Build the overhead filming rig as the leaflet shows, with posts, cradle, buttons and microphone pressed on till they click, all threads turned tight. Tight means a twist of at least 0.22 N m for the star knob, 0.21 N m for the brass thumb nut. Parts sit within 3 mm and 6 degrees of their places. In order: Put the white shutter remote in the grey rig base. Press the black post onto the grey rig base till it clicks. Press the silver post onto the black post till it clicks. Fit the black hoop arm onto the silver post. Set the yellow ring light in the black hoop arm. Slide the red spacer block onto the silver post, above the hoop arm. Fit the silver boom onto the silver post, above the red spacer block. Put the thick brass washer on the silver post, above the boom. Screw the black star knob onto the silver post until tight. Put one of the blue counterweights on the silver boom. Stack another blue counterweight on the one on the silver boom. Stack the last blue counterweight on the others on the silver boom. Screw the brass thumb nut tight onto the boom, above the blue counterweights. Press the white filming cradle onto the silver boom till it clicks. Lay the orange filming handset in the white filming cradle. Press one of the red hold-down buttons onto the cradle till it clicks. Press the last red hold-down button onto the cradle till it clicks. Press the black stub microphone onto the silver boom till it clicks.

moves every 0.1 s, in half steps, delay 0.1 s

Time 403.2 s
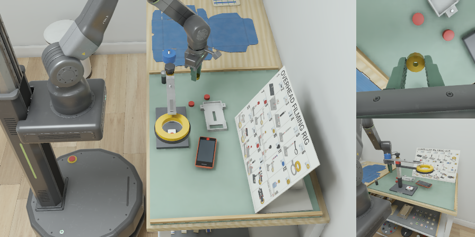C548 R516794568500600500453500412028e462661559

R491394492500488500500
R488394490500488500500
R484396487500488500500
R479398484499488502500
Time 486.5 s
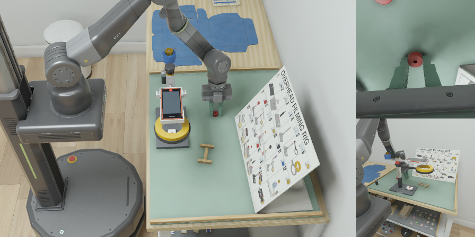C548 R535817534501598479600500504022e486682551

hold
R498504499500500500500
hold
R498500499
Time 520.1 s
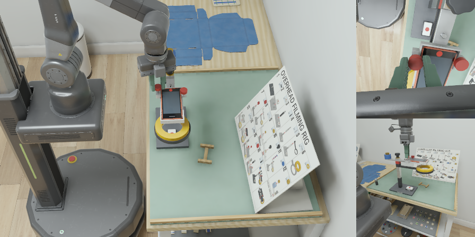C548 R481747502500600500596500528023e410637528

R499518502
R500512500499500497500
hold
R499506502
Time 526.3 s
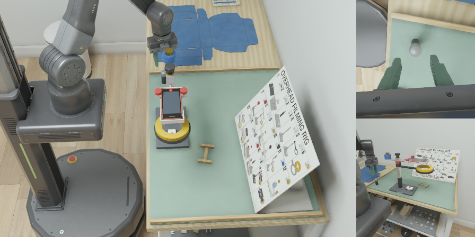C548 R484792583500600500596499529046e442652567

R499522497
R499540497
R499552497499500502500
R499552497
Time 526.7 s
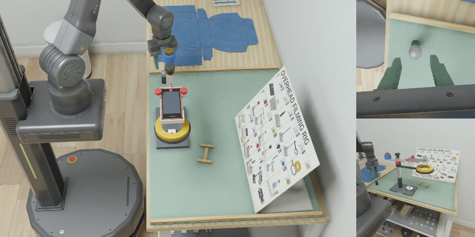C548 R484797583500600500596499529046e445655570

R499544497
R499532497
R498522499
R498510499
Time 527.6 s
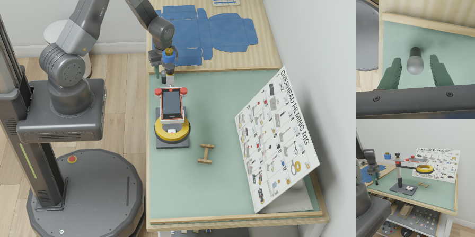C548 R484809583500600500596501529046e453663577

R499498497501498498460
R498498499500500500475
hold
hold
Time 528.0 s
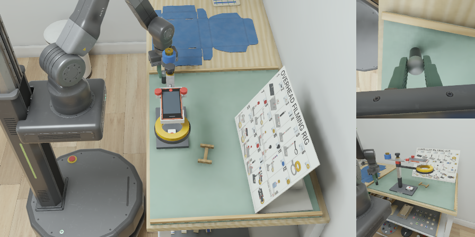C548 R484809583500600500595500530024e453663577

hold
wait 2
R499486497
R499468497
R497442498
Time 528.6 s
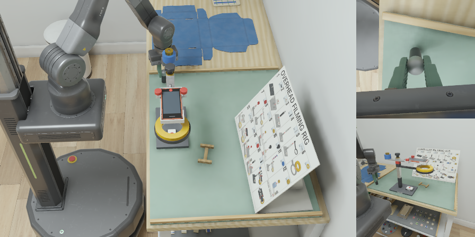C548 R484807583500600500595500530024e452662577

R497418498
R495402492
R494398487
R493398478
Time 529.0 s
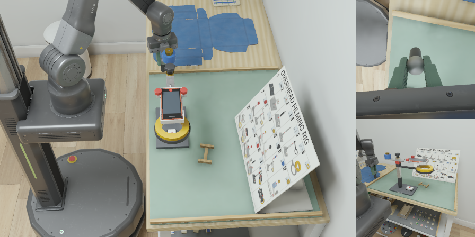C548 R483789582500600500595500530024e441652567

R491398470
R484404459
R480410446
R478420435
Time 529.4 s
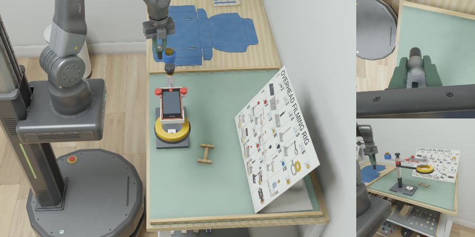C548 R481767574500600500595500530024e425641550

R474430426
R474438419
R480442413
R492442414
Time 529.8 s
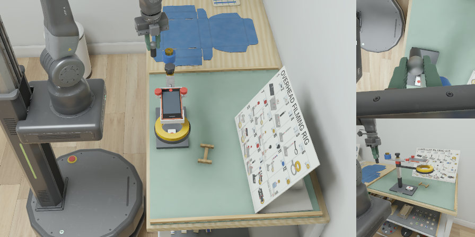C548 R475751558500600500595500530024e408637535

R502440413497502501500
R514440413
R526442417
R536444419
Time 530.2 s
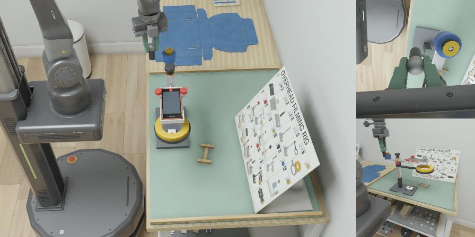C548 R476738539500600500596500529024e396636528

R545446420
R554458418
R555478419
R545518434
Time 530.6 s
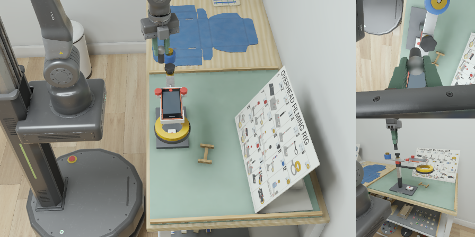C548 R486728521500600500596500529024e399636529

R532552454
R518554476
R507538493
R500518500
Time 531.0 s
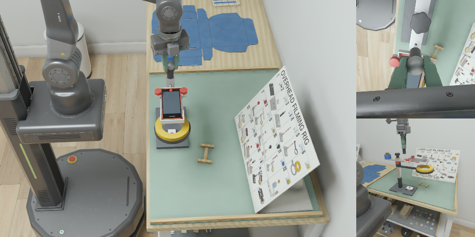C548 R492736512500600499596500529024e410637529

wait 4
R499500502
hold
hold
hold
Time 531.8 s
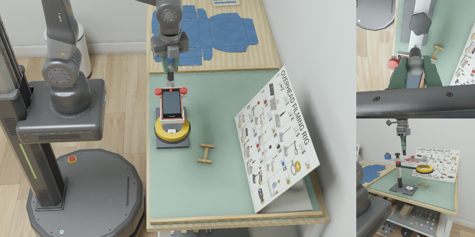C548 R492738513500600499596500529024e411637529

R497510501
R497520501
R497526501501500498500
R498526499
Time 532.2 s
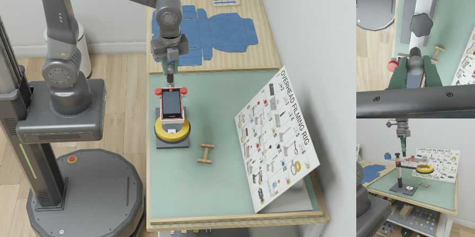C548 R492741513500600499596500529024e412637529

R498520499
R499516502
R499514502
R500512500
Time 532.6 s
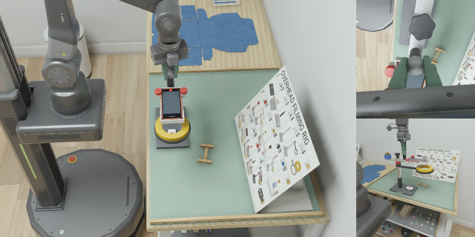C548 R492746513501600500596499529024e415637529

hold
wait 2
R499508502
R499518502
R499524502
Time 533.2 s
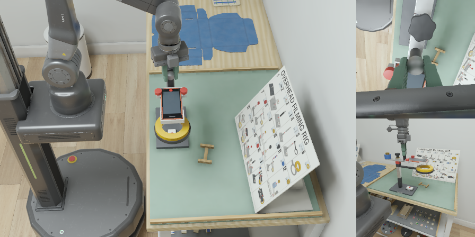C548 R492747513501600500596499529024e416637529

R499530502
R499532502
R498532503
hold
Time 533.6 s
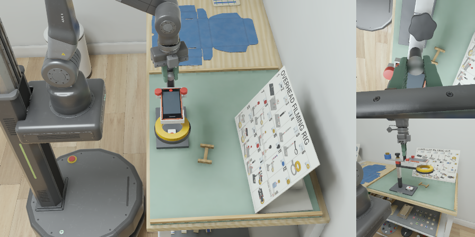C548 R492747512502600499596499529024e416637529

hold
R498524503
R498516503
R498506503
R498498503
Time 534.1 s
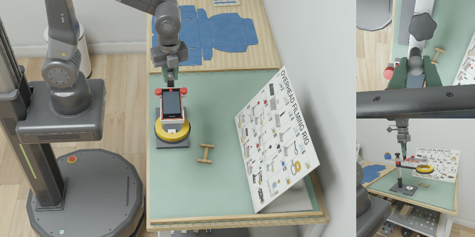C548 R492747512502600499596499529024e416637529

R498496503
R499496502
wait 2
R499496502502500501518
hold
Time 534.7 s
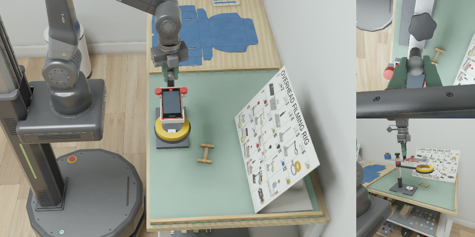C548 R492747513501600499596499529024e416637529

hold
hold
hold
hold
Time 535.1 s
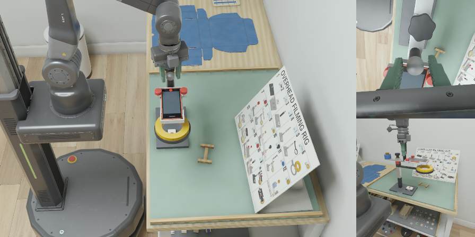C548 R492747513501600500596499529042e416637529

R498494499
R498482499
R499466502
R499452502
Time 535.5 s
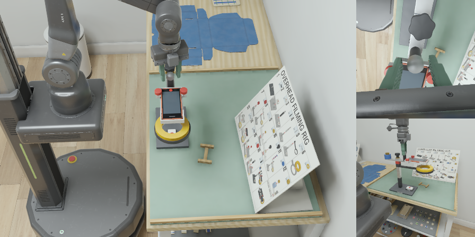C548 R492745513501600500596499529042e415637529

R487442501
R466434504
R448432507
R440438508
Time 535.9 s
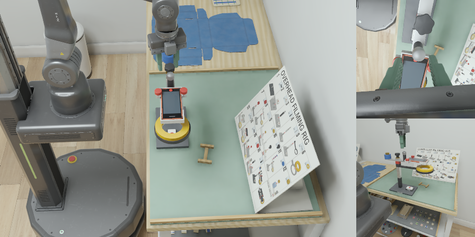C548 R489732513501600500596499529042e405636529

R447452508
R463470505
R482484502
R493494503
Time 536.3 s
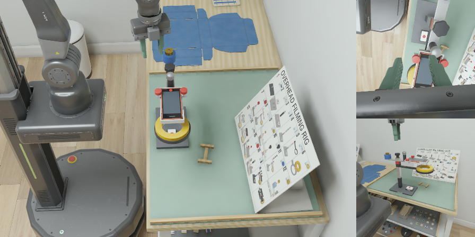C548 R478722515501600500596499529042e390637529

R499500502
hold
hold
hold
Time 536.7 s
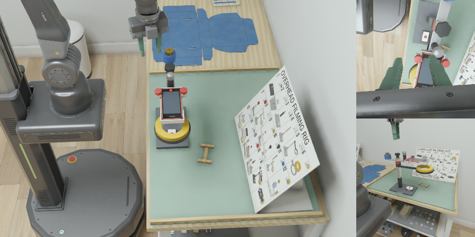C548 R477721515501600500596499529042e389637529

hold
hold
hold
hold
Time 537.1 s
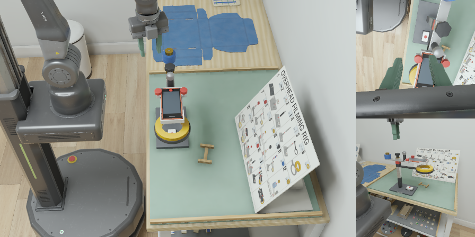C548 R477721515501600500596499529042e389637529

hold
hold
hold
hold
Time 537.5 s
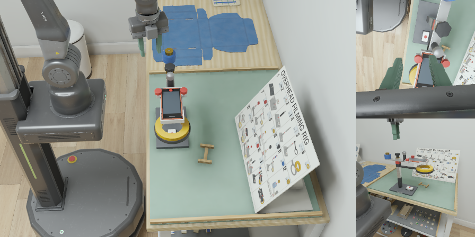C548 R477721515501600500596499529042e389637529

done
